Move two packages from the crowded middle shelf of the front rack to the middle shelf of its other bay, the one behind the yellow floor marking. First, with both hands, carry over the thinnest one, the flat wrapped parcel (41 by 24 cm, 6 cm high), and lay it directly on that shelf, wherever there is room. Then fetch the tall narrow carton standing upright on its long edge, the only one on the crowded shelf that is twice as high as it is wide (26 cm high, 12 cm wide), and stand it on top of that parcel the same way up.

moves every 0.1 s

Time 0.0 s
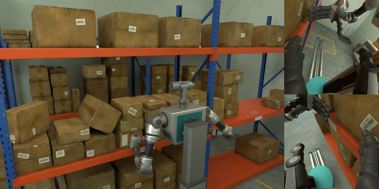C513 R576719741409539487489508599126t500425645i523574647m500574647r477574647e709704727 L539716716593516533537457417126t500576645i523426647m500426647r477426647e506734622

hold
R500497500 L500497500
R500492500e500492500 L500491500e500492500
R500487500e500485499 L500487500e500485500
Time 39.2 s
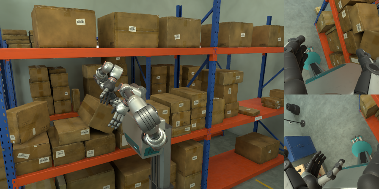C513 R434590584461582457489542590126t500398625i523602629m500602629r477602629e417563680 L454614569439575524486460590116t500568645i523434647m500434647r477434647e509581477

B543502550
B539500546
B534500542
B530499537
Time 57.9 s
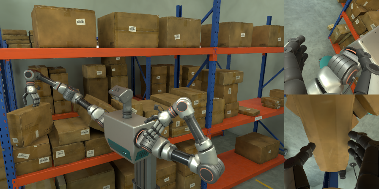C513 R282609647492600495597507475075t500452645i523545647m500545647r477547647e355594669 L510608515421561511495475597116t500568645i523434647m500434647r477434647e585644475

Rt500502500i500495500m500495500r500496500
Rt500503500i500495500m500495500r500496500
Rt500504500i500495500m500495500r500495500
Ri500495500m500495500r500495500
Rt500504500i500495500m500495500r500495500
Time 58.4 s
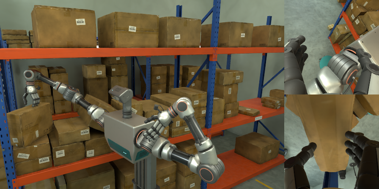C513 R282609647492600495597507475065t500455645i523538647m500538647r477541647e355594669 L510608515421561511495475597116t500568645i523434647m500434647r477434647e585644475

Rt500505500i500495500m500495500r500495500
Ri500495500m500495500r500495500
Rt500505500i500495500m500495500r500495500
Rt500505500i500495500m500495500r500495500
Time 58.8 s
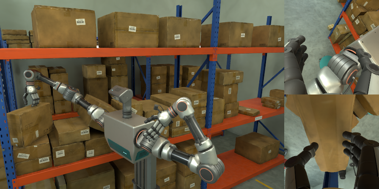C513 R282609647492600495597507475055t500460645i523532647m500532647r477535647e355594669 L510608515421561511495475597116t500568645i523434647m500434647r477434647e585644475

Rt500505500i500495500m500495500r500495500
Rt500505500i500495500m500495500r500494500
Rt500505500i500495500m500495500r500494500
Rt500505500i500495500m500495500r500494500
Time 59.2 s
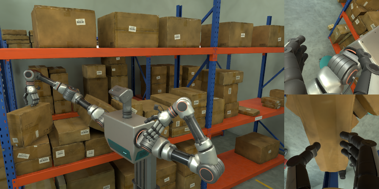C513 R282609647492600495597507475045t500465645i523527647m500527647r477530647e355594669 L510608515421561511495475597116t500568645i523434647m500434647r477434647e585644475

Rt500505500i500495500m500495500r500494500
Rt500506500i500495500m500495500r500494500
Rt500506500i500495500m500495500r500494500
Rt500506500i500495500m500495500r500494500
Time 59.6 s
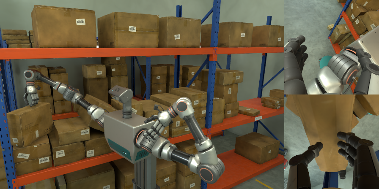C513 R282609647492600495597507475032t500471645i523520647m500520647r477522647e355594669 L510608515421561511495475597116t500568645i523434647m500434647r477434647e585644475

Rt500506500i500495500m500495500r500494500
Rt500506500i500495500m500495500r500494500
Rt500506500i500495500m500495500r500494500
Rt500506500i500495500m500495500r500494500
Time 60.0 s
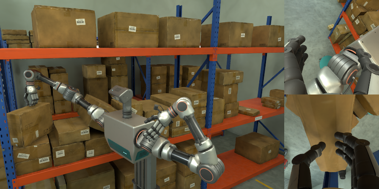C513 R282609647492600495597507475019t500478645i523515647m500515647r477515647e355594669 L510608515421561511495475597116t500568645i523434647m500434647r477434647e585644475

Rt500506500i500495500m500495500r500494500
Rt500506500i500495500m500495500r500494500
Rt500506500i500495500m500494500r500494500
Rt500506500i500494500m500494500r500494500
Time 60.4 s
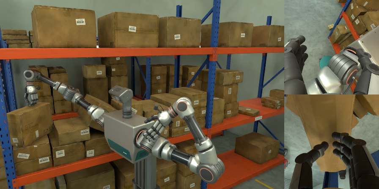C513 R282609647492600495597507475009t500483645i523510647m500510647r477509647e355594669 L510608515421561511495475597116t500568645i523434647m500434647r477434647e585644475

Rt500506500
R500496500t500497500i500508500m500509500r500509500
R500490500t500489499i500515499m500515499r500514499
R501487499501500502500t500483499i500515499m500515499r500516499e504489495
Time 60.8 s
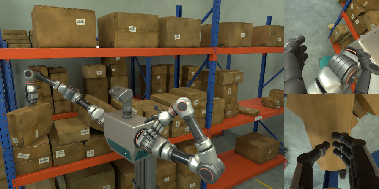C513 R282608647492600495597507475010t500485645i523512647m500512647r477512647e355593667 L510608515421561511495475597116t500568645i523434647m500434647r477434647e585644475

R503488499501499505500t500481500i500518500m500518500r500520500e508492506
R505491500502499508500t500480500i500521500m500521500r500520500e509499518
R506494500503499510500t500480500i500522500m500522500r500522500e508507524
R505496500502499509500t500480500i500521500m500521500r500521500e506509522
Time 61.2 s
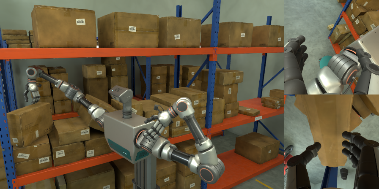C513 R283603647481598498596518477055t500463645i523535647m500535647r477535647e358592673 L510608515421561511495475597116t500568645i523434647m500434647r477434647e585644475

R504498500501499507500t500480500i500520500m500520500r500520500e504509517
R502499500501499505500t500481500i500519500m500519500r500519500e502506511
Rt500482500i500516500m500519500r500518500
Rt500480499i500514500m500518499r500518499
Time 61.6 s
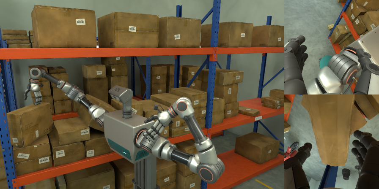C513 R284603647473596499594526478101t500441646i523559647m500560647r477560647e359595678 L510608515421561511495475597116t500568645i523434647m500434647r477434647e585644475

Rt500481498i500515499m500514499r500515498
R500500500t500480494i500519494m500517494r500518494
Rt500481491i500521491m500518491r500518491
Rt500482489i500521488m500520488r500520488
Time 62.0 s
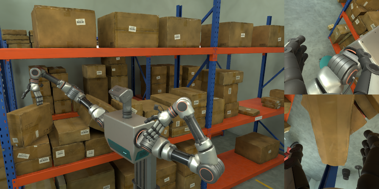C513 R284603647474596499594526478126t500419641i523580642m500580642r477581642e359595678 L510608515421561511495475597116t500568645i523434647m500434647r477434647e585644475

Rt500479485i500521487m500521487r500520487
Rt500482486i500515490m500516490r500516490
Rt500489490
hold
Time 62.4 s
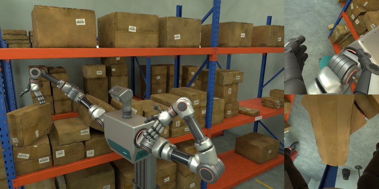C513 R284603647474596499594526478126t500399627i523601630m500602629r477602629e359595678 L510608515421561511495475597116t500568645i523434647m500434647r477434647e585644475

hold
Ri500501499
hold
Rt500501501i500499501m500498501r500498501
R497505500500500498500t500507507i500492505m500491505r500491505
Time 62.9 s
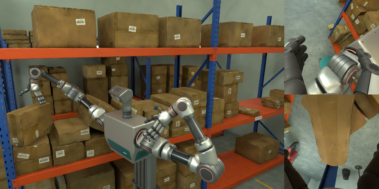C513 R284603647474597499594525478126t500398626i523601629m500601630r477601630e359595678 L510608515421561511495475597116t500568645i523434647m500434647r477434647e585644475

R493511501499501495500t500512510i500487508m500487508r500487508
R489518502499501492500t500512510i500488507m500487508r500488507
R487523502498501491500t500511509i500489507m500490507r500490507
R490524502498501492500t500506504i500498501m500497501r500498501
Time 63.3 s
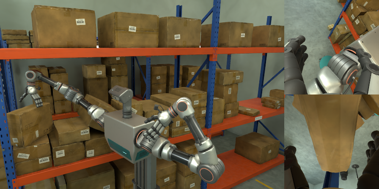C513 R280611647486599497596513476126t500410636i523587638m500587639r477587639e356596673 L510608515421561511495475597116t500568645i523434647m500434647r477434647e585644475

R494523501499500494500t500502501i500500501m500499501r500499501
R498520501499500496500t500505503i500496503m500495503r500494503
R500516501499500497500t500503503m500497503r500494504
R501510501i500493504m500496503
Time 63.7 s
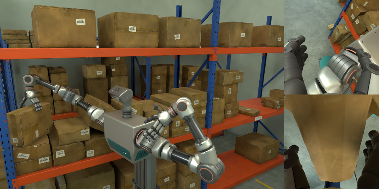C513 R279619648491600496597507476126t500414638i523585640m500584641r477583641e353600672 L510608515421561511495475597116t500568645i523434647m500434647r477434647e585644475

Rt500505504i500494504m500495503r500496503
Rt500506503i500498501m500497501r500499500
R500500499t500513506i500495502m500494503r500495502
Rt500507503i500496502m500497502r500496502
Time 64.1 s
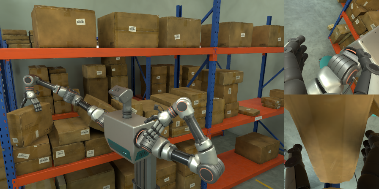C513 R279620648492600496597507476126t500420643i523580643m500579643r477580643e353601673 L510608515421561511495475597116t500568645i523434647m500434647r477434647e585644475

Rt500503502m500497502r500498502
Ri500498502m500497502r500498502
Rt500501501i500497502m500496502r500497502
Rt500503501i500496502m500496502r500495502
Rt500504500i500494501m500496501r500494501
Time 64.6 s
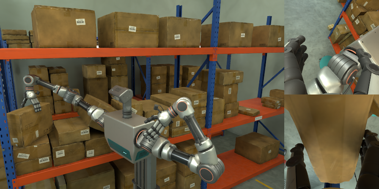C513 R279620648492600496597507476126t500424645i523575646m500574646r477575646e353601673 L510608515421561511495475597116t500568645i523434647m500434647r477434647e585644475

Rm500495501
Rt500501500i500501500m500495500r500494500
Rt500503500m500501500r500495500
Rt500504500i500503500r500495500
Rt500505500r500500501
Rt500508503i500493502m500493502r500493502
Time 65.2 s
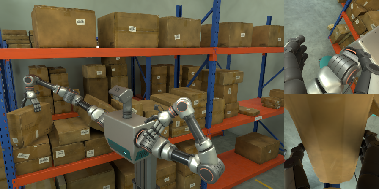C513 R279620648492600496597507476126t500430645i523575646m500573646r477569646e353601673 L510608515421561511495475597116t500568645i523434647m500434647r477434647e585644475

Rt500519505i500486504m500485503r500485503
Rt500530505i500481505m500480504r500478504
Ri500486504m500484503
Rt500531504r500479503
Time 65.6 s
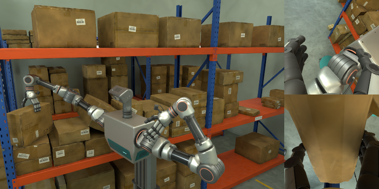C513 R279620648492600496597507476118t500432646i523569648m500568647r477567647e353601673 L510608515421561511495475597116t500568645i523434647m500434647r477434647e585644475

Rt500530504
Ri500488503m500485503
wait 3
R499501500
hold
R498501500r500477504
hold
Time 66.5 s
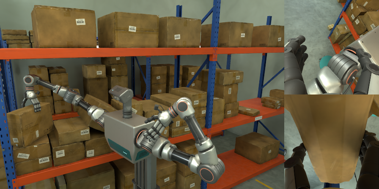C513 R279620647492600496597507476118t500433646i523570647m500569647r477568646e353601673 L511608515421561511495475597116t500568645i523434647m500434647r477434647e585644475

hold
R498497500
R498493499
R499489498500499500500
R502484497
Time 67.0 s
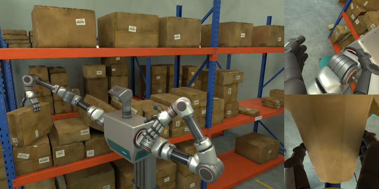C513 R278619647492600496597506477118t500433646i523569647m500568647r477568646e353600671 L509608515421561511494475597116t500568645i523434647m500434647r477434647e585644475

R505480495500499501500
R508474495500499501500
R507477495500499500500
R505484496500499500500
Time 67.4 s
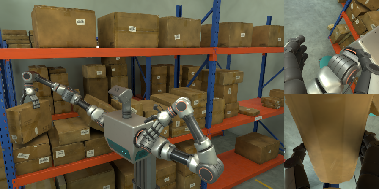C513 R279612646492600496597507478118t500433646i523569647m500568647r477568646e353596666 L510608515421561511495475597116t500568645i523434647m500434647r477434647e585644475

R503492498
hold
hold
hold
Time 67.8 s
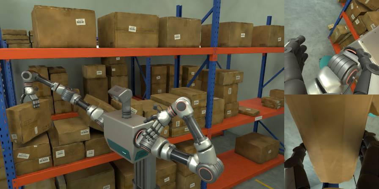C513 R278611646492600496597507479118t500433646i523569647m500568647r477568646e353595666 L509608515421561511494475597116t500568645i523434647m500434647r477434647e585644475

hold
hold
R505493498
R505493498
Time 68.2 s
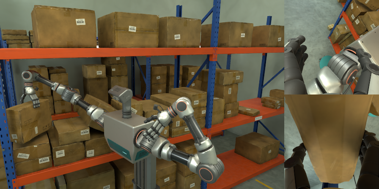C513 R279611645492600496597507479118t500433646i523569647m500568647r477568646e353595666 L510608515421561511495475597116t500568645i523434647m500434647r477434647e585644475

R506493499
R506493499
Rt500528503i500488503m500483503r500476503
hold
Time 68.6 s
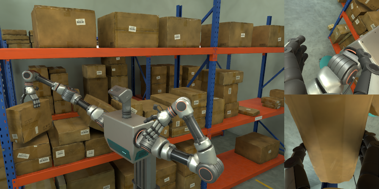C513 R280611645492600496597507479118t500433646i523569647m500568647r477568646e354595667 L509608515421561511495475597116t500568645i523434647m500434647r477434647e585644475

hold
hold
R504495501500498500500
R505494502500496500500
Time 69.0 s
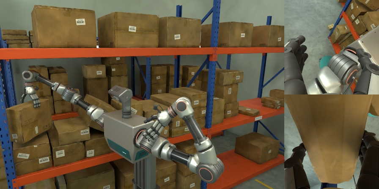C513 R280611645492600496598507480118t500433646i523569647m500568647r477567646e354595667 L509608515421561511494475597116t500568645i523434647m500434647r477434647e585644475

R506494503500494500500
R507494503500493500500
R509494502500492500500i500490503r500476504e506498507
R510494500500490500500e506498508
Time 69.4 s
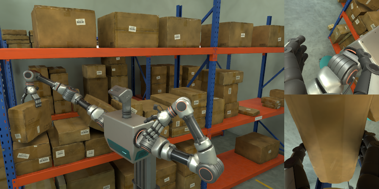C513 R281611647493600495599507488118t500433646i523569647m500568647r477567646e355595670 L509608515421561511495475597116t500568645i523434647m500434647r477434647e585644475

R511494497500489500500e506498506
R511494494500490500500e506499505
R513494490500490500500e506499505
R515493485500490500500e506498504
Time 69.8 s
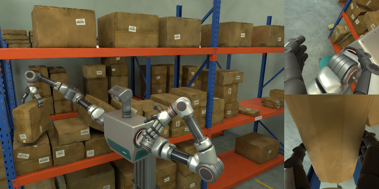C513 R285610645493600494600507506118t500433646i523569647m500568647r477567647e356595673 L509608515421561511495475597116t500568645i523434647m500434647r477434647e585644475

R518493480500490499500e505498503
R520492474500491499500e503498501
R522493468500492500500e502498499
R523493464500493500500e501498496
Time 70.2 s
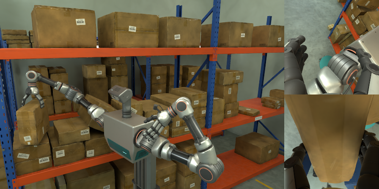C513 R293610634494600493598507520118t500433646i523569647m500568647r477567647e357595675 L510608515421561511495475597116t500568645i523434647m500434647r477434647e585644475

R525492458500494499500e499499492
R526492454500495499500e498498489
R527493452499496500500e499494488
R528493452499497500500e500491486
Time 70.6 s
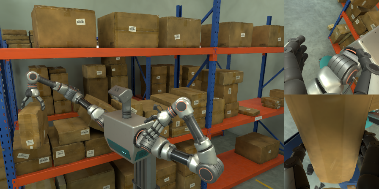C513 R302609618495600493596507527118t500433646i523569647m500568647r477567647e356594671 L509608515421561511494475597116t500568645i523434647m500434647r477434647e585644475

R530492452500498499500e500489482
R530492453500498499500e499489479
R530493453e500489479
R531494453e501488478
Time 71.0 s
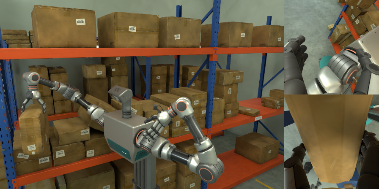C513 R315609595495600493595507530117t500433646i523569647m500568647r477567647e356589662 L510608515421561511494475597116t500568645i523434647m500434647r477434647e585644475

R533494454e502488478
R534493456e502488476
R536494459e504487477
R539494461e506487479
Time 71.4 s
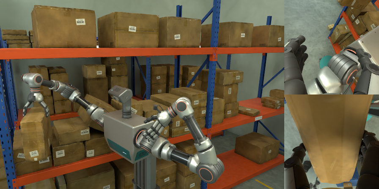C513 R330609575496600493595506530117t500433646i523569647m500568647r477567647e356584652 L509608515421561511494475597116t500568645i523434647m500434647r477434647e585644475

R541495467e505489481
R543496473499499500500e506490486
R544496480499498500500t500528504i500491503m500483504e507490491
R546497487499498499500e507491494
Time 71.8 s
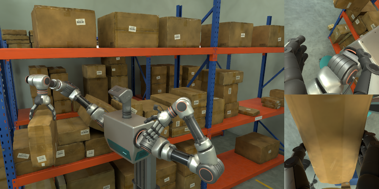C513 R345609564495600493595507531117t500433646i523569647m500568647r477567647e359579646 L510608514421561511495475597116t500568645i523434647m500434647r477434647e585644475

R549498494500497499500e507492499
R552498500500496499500e508492503
R554498506500496499500e508492507
R554499511499496499500e508492509
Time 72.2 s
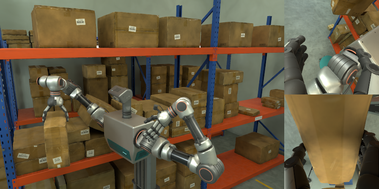C513 R370611562496600492593507537118t500433646i523569648m500568647r477567647e362576647 L510608514421561511495475597116t500568645i523434647m500434647r477434647e585644475

R553500514500496499500e509493510
R553500517500496499500e510493509
R552500517500496499500e510492508
R550499516500496499500
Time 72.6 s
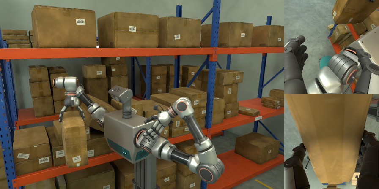C513 R392614569496600492590507542118t500433646i523569648m500568647r477567647e366573651 L510608515421561511495475597116t500568645i523434647m500434647r477434647e585644475

R547499513500497499500e504495498
R543499509499498499500e503496493
R538498505
R533497501500499499500e506493488
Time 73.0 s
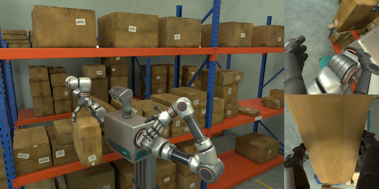C513 R409615574496600491589507545118t500433646i523569648m500568647r477567647e369570649 L510608515421561511495475597116t500568645i523434647m500434647r477434647e585644475

R527496498e502496483
R522496496e502496484
R517496495e505494489
R512496496i500492502r500475503e506494493
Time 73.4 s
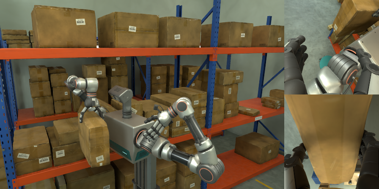C513 R420616573497600492588507546118t500433646i523569648m500568647r477567647e371567642 L510608515421561511495475597116t500568645i523434647m500434647r477434647e585644475

R506495498
hold
hold
hold
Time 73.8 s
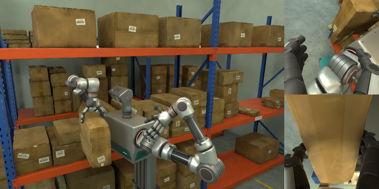C513 R422616572497600492588507546118t500433646i523569647m500568647r477567647e371567641 L510608515421561511495475597116t500568645i523434647m500434647r477434647e585644475

R501495500500501500500
hold
B500501499
B498501495
